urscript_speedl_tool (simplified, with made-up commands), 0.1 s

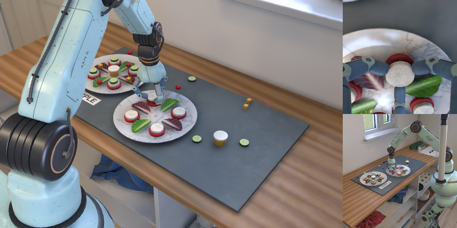R -73 792 1078, 3 100 2, 99 -3 -10, 37, tips 0 -26 132, 24 14 133, -23 13 132. Base. Camera 829, -1 63 78, 100 2 0

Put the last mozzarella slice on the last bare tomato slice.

speedl(in_tool([0.000, -0.001, 0.025, 0.00, 0.00, 0.00]), a=5)
rq_move(214)
set_thumb([0.000, 0.000, 0.000])
set_index([0.000, 0.000, 0.000])
set_middle([0.000, 0.000, 0.000])
set_base([0.000, 0.000, 0.00])
